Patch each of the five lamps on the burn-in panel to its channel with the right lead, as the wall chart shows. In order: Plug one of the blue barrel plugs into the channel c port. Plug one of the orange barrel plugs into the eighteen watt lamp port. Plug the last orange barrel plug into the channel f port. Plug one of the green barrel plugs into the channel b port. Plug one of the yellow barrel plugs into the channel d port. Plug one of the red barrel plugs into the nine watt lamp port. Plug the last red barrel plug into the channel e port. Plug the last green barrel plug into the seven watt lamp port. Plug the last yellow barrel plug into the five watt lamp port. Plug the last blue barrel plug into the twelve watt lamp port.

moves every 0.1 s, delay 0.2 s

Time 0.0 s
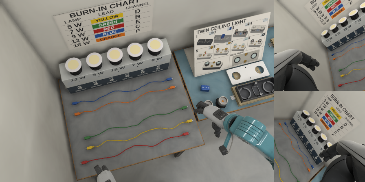C569 R567745316500600500443500582096t515488623i521606624m504606625e633741273 L481741263500600500557500418096t515512623i521394624m504394625e492747196

hold
Lm500502500
Li498500500m500519499
Li496500500m500544485
Li495500500m501555462
Lm502542456
Li498500500m502519468
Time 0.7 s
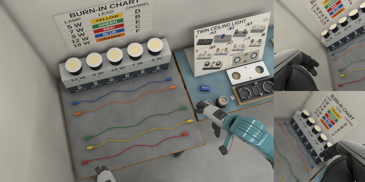C569 R567745316500600500443500582096t515488623i521606624m504606625e633741273 L481741263500600500557500418086t515512623i518395624m504427618e492747196

Lm501505486
Lm500502493
Lm500500495
B502497498
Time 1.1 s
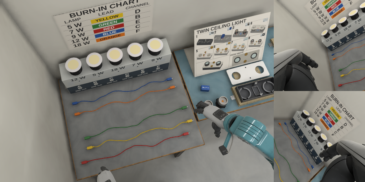C569 R567745316500600500443500582096t515488623i521606624m504606625e633741273 L481741263500600500557500418071t515512623i516395624m506456578e492747196

B508490491
B516481482
B523471474
B528463467
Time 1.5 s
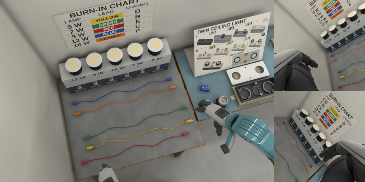C569 R570745319500600500445500583096t515488623i521606624m504606625e635741274 L483741267500600501555500417072t515512623i516395624m506456574e493747199

B533457462
B536453458
B537451456
B537452456
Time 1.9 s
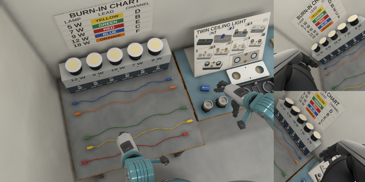C569 R590745339500600500454500589096t515488623i521606624m504606625e648741285 L498741297500600500546500411072t515512623i516395624m506456574e499747224

B535454458
B532457462
B528463467
B523471473
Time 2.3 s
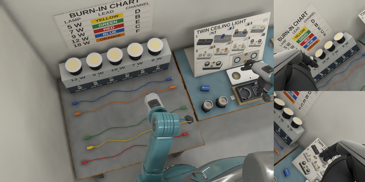C569 R617745359500600500466500594096t515488623i521606624m504606625e668741299 L520742330500600500534500406072t515512623i516395624m506456574e512747258

B516480481
B509489490
hold
hold
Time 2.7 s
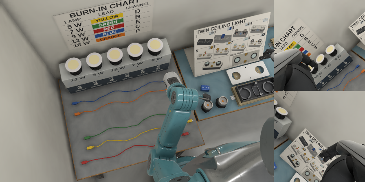C569 R634745369500600500473500596096t515488623i521606624m504606625e681741305 L535742348500600500527500404072t515512623i516394624m506456574e523747279

hold
hold
hold
hold
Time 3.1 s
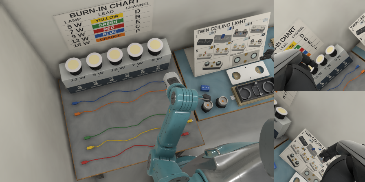C569 R634745368500600500474500596096t515488623i521606624m504606625e682741306 L535741347500600500526500404072t515512623i516395624m506456574e524747280

hold
hold
R500501500 L500501500
R500504500e501503500 L500503501e494502501
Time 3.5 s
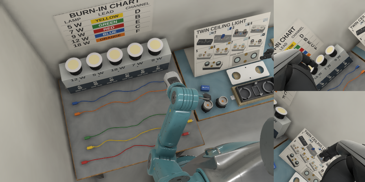C569 R634745369500600500474500596096t515488623i521606624m504606625e682741306 L535741347500600500526500404072t515512623i516395624m506456574e524747280

R500507500e501507501 L500507500e488505502
R500511500e502511501 L500511500e487509502
R500515500e502514501 L500515500e488513502
R500519500e502518501 L500519500e487516502
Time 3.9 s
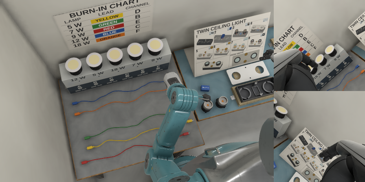C569 R634747369500600500474500596096t515488623i521606624m504606625e682742306 L535744347500600500526500404072t515512623i516395624m506456574e521749280

R500522500e502520500 L500523500e487518501
R500526500e502521498 L500526500e487519499
R500526500e502522497 L500526500e488519499
R500523500e501521500 L500522500e488518502
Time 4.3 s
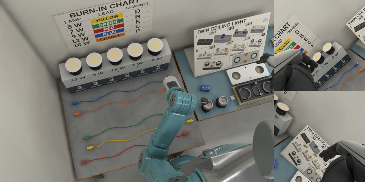C569 R634756369500600500474500596096t515488623i521606624m504606625e683750306 L535753347500600500526500404072t515512623i516395624m506456574e516755281

R500522500e501521501 L500521500e485516503
R500522500e501521501 L500522501e484516504
R500521500e501521501 L500522501e485516504
R500521500e501521501 L500522500e487516503
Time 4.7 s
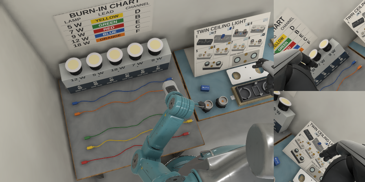C569 R634767369500600500474500596096t515488623i521606624m504606625e684759305 L535763347500600500526500404072t515512623i516395624m506456574e510763281

R500521500e501520502 L500520500e489516504
R500522500e501521501 L500521500e489516504
R500521501e500521502 L500521500e490517504
R500521501e500521502 L500522500e490517503
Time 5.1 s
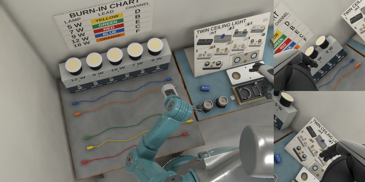C569 R634776369500600500474500596096t515488623i521606624m504606625e684768305 L535772347500600500526500404072t515512623i516395624m506456574e504770283

R500521500e501521502 L500521500e491517504
R500522500e501521501 L499521500e490517504
R500521500e501521502 L500521500e490516505
R500522500e501521501 L500522500e490516505
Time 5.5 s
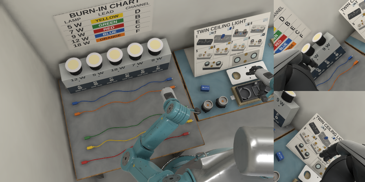C569 R634785369500600500474500596096t515488623i521606624m504606625e685777306 L535781347500600500526500404072t515512623i516394624m506456574e500777284

R500523500e501522501 L500523500e490516504
R500522500e501521502 L500522500e491517505
R500521500499500500500e501521502 L500521500e491516506
R500523500e500521502 L500521500e491516505
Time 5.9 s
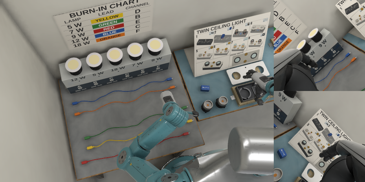C569 R634794369500600500474500596096t515488623i521606624m504606625e685786306 L535791347500600500526500404072t515512623i516395624m506456574e496784286

R500525501499500499500e500522501 L500521500e491515506
R500525501499500499500e499522502 L500521500e491515506
R499526502498500500500e499522502 L500522500e491515506
R499527502498500500500e499522501 L500522500e490515506
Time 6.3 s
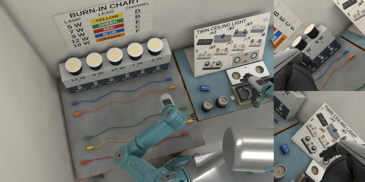C569 R634805369501600499474502596096t515488623i521606624m504606625e686795307 L535800347500600500526500404072t515512623i516394624m506456574e492791289

R500526501e500522501 L500521500e490514507
R500526501498500499500e500522502 L499521500e490514508
R500527501e499522503 L499521500e491514508
R499527502498500499500e499522503 L500521500e491514509
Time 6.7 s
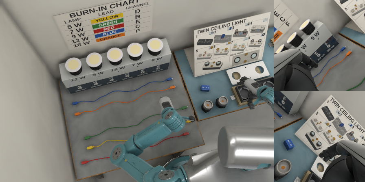C569 R634816370501600496474504596096t515488623i521606624m504606625e685805307 L535809347500600500526500404072t515512623i516395624m506456574e488798291

R499524501e499522504 L500519500e492514510
R500519501498500500500e499521506 L500515500e494514512
R500515501e499516505 L500511500e495510510
R500510501e500509502 L500506500e496504506
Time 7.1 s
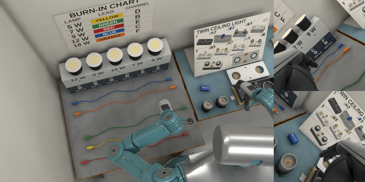C569 R633826370502600494474507596096t515488623i521606624m504606625e685814309 L535817347500600500526500404072t515512623i516395624m506456574e484804295

hold
hold
hold
hold
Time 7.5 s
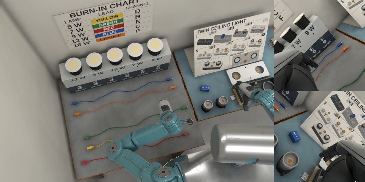C569 R634829370502600493474507596096t515488623i521606624m504606625e685819310 L535819347500600500526500404072t515512623i516394624m506456574e482806298

hold
R499500502 L499505509501500496500t500498501i500502501
R498499505 L498509518503500492500t500493501i499507501
R497498506 L497511523503500489500t500488501i499511501
R497497506 L497512525504500488500t500487501i500512501
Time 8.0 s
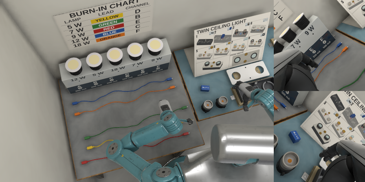C569 R634830371502600493474508596096t515488623i521606624m504606625e685819310 L535820349502600501526500404071t515512623i516395624m506456574e482806297

R497498506 L497513526504499487500t500490500i500513500
R497498506 L498514527505499487500t500495499i500513500
R497498506 L499515527505500486500t500497498i500512500
R497497507 L499516527505500486500t500492500i500512500
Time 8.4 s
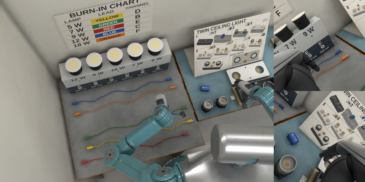C569 R632829373502600493474508596096t515488623i521606624m504606625e683819314 L535825359519598505527500404049t515497626i515410625m506456574e480808291

R497497507 L498516527504499487500t500488500i500512500
R497497508 L499516527504499487500t500489500i500505500e503504496
R496497509 L499515528505500486500t500490500i500505500
R496496508 L497513526505500487500t500491500
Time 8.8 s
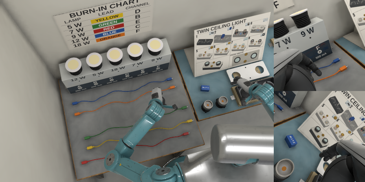C569 R631827376502600493474508596096t515488623i521606624m504606625e682819317 L535831371538592510527500404034t515490625i515425625m506456574e480811287

R498498505 L498508517503499492500t500498499i500506499
L500503506t501486497i502517496m500500498
Lt500497500i500501500m500500501
Lt501491499i501506499m500500499
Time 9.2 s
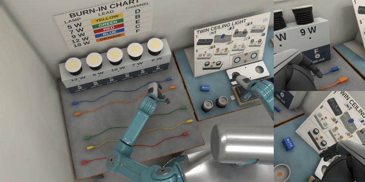C569 R630826379502600493474508596096t515488623i521606624m504606625e680818321 L535836381552584515528500404021t515479624i515430625m506456574e482812287

L499501502501500499500t500503501i499491502m500500501
R498499503 L498505512502500494500t499503501
R497497506 L497509523503500490500t499504501
R496497508 L496510529504500487500
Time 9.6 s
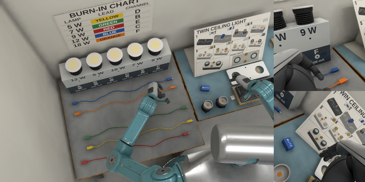C569 R630826379502600493474508596096t515488623i521606624m504606625e680818321 L535836382553583516528500404011t516472623i516437624m506456573e482812287

R497497507 L496511529504500487500
R497497506 L497513527504499487500
R498498506 L500515525504499487500
R498498506 L502516522504499489500
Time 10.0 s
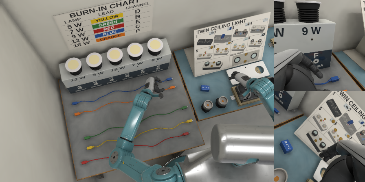C569 R628825382502600492474508596096t515488623i521606624m504606625e678818324 L534840393567572519528500404018t515476624i516430625m506456574e485813291

R498498506 L504517519503499492500
R497498505 L506518513502499495500
R498498505 L507516508
L505510504501500499500
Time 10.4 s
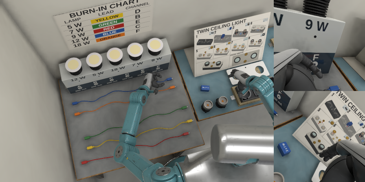C569 R628824385502600493474508596096t515488623i521606624m504606625e677817327 L536846402577559522528499404018t515476624i515430625m506456574e491813297

R499500501
R499500500
hold
hold
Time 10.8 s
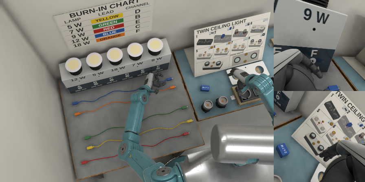C569 R627823386502600493474508596096t515488623i521606624m504606625e676817328 L538850405579557523528500404018t515476624i515430625m506456574e495814299

hold
L508506503
L515512507500502500500
L516515508
L513515507
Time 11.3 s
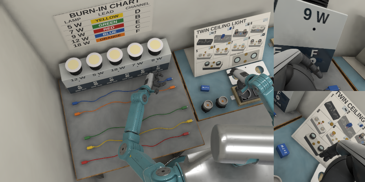C569 R627823386502600493474508596096t515488623i521606624m504606625e676817328 L539851405579557524529500404018t515476624i515430625m506456574e495814300

L509513505
L506510503
L502506501
hold
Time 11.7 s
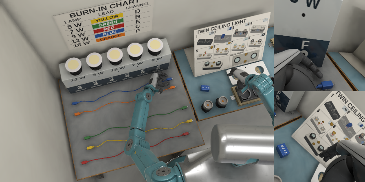C569 R627823386502600493474508596096t515488623i521606624m504606625e676817328 L545857408579557522527500404018t515476624i515430625m506456574e502815304

hold
L500501500
Lt499497500i500503500
L500502500t499494500i500505500
L500502500499501500500
Lt499495500i500506500
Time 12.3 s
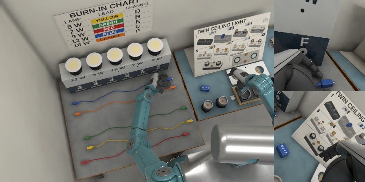C569 R627823386502600493474508596096t515488623i521606624m504606625e676817328 L545859408579557522527500404018t516476624i516431626m506456574e503815305

Lt499495500i500506500
L501502499500500500500i500506500
Lt499495500i500507500
Lt499495500i500507500
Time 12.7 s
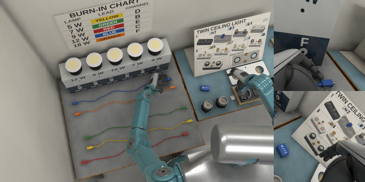C569 R627823386502600493474508596096t515488623i521606624m504606625e676817328 L545859408579557521526500403009t516470625i516435626m506456574e504815305

Lt499495499i501508499
Lt499498499i500506499
Lt500489496i502513495m500500499
Lt501480493i504522491m500500497
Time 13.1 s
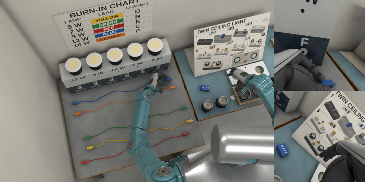C569 R627823386502600493474508596096t515488623i521606624m504606625e676817328 L545859408579557522526500404003t516467625i516440627m506456574e504815305

L500501499t502473489i505527487
L500491499499498499500m500500497
L498480499499496498500t503474489i496525487m500500497
L491475496498491495500t507477491i501523489m500500497
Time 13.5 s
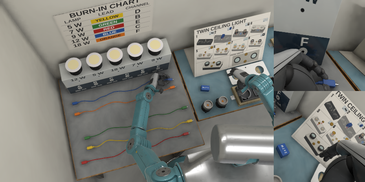C569 R627823386502600493474508596096t515488623i521606624m504606625e676817328 L545859408579557521526500403000t516465624i525444626m506456572e504815305

L484476491496486493500t507484495i502515494m500500497
L477481488495484492500t506486495i502513495m500500497
L473486488495483491500t505483494i502516494m500500497
L470492487496483491500t503480493i503519493m500500497
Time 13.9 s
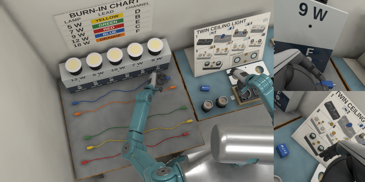C569 R627823386502600493474508596096t515488623i521606624m504606625e676817328 L541850406579553529538494408001t514466624i517443626m506456568e498816299

L470495486496483491500t502478492i504522491m500500497
L470496486495483491500t502476490i504524489
L470497486495483491500t502474489i505527487m500499498
L470499486496483491500
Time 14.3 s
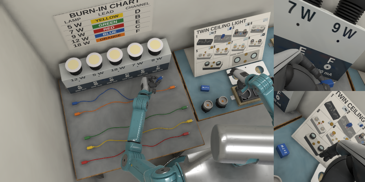C569 R627823386502600493474508596096t515488623i521606624m504606625e676817328 L529845401576546546558482421001t517465624i516442626m506456565e497822288

L470500486496484492500t503474489e506507483
L471500486495484492500e505506486
L470500487495483491500t503477491i504524489
L471500487495483491500t502481493i503520492
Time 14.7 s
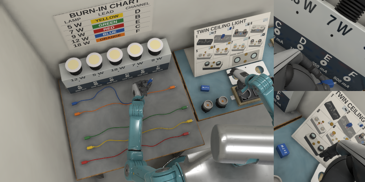C569 R627823386502600493474508596096t515488623i521606624m504606625e676817328 L515844396569540561573469439001t517465624i517443626m506455563e500826279

L471500487495483492500t502483494i503518493
L471501486495483492500t501484495i502516494
L471501486496484492500t502486496i498515494
L471501487496484492500
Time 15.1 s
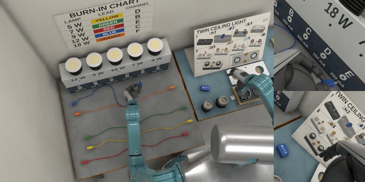C569 R627823386502600493474508596096t515488623i521606624m504606625e676817328 L502844391557538573580455461001t517465624i521443626m506455563e504828274

L471501487495483491500t502487496i501513496
L471501487495483491500e504501501
L471501488495483492500
L470503492495483492500i502513495e498498507
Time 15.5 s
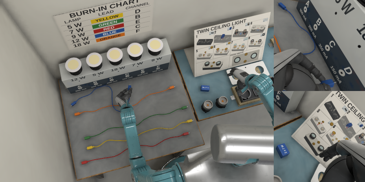C569 R627823386502600493474508596096t515488623i521606624m504606625e676817328 L489844386542536583580443484002t518466625i516442626m506455563e508829273

L471504498495484492500t500486495i502514494e490495510
L474506508496486493500t500487496i502513495e490493519
L481508517497488494500e497493527
L488508521498493497500t500486495i502514495
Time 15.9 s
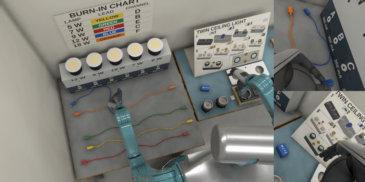C569 R627823386502600493474508596096t515488623i521606624m504606625e676817328 L475845383526539589574433508002t518466625i516442626m506455563e506828276

L493506519499497499500t500483494i503517494
L496503511t501481493i504520492
Lt500483494i503518493
Lt500488496i501514495
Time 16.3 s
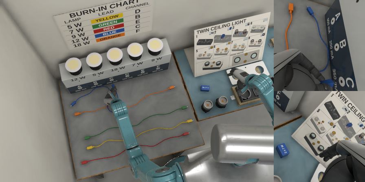C569 R627823386502600493474508596096t515488623i521606624m504606625e676817328 L469849391518540590568429518002t518465624i516442626m506455563e505826286

hold
hold
L500499501496500499500
L500499503492500498500
